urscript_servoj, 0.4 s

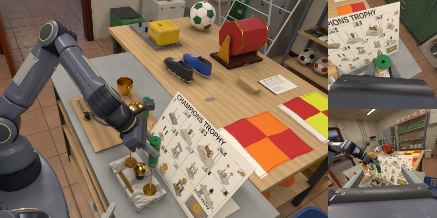R joints 19 -18 -45 120 58 92 64, 283 -344 357, 75 66 -7, 65 -75 -12, 110. L joints -8 43 61 100 99 -62 66, 452 -123 265, 57 -31 -76, -48 -87 0, 33. Torso joints 540. Base. Camera 155 -562 876, 44 62 -65, 86 -50 10
servoj([0.3246, -0.3167, -0.7924, 2.0883, 1.0161, 1.6062, 1.1136]) # right
rq_move(0) # right
servoj([-0.1401, 0.7547, 1.0611, 1.7374, 1.7273, -1.0866, 1.1477]) # left
rq_move(178) # left
set_torso([0.540])
set_base([0.000, 0.000, 0.0000])

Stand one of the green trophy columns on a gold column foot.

servoj([0.3247, -0.3175, -0.7917, 2.0879, 1.0160, 1.6061, 1.1148]) # right
servoj([-0.1314, 0.7812, 1.0545, 1.7651, 1.6807, -1.0741, 1.1864]) # left
rq_move(255) # left
set_base([0.000, 0.000, -0.0002])
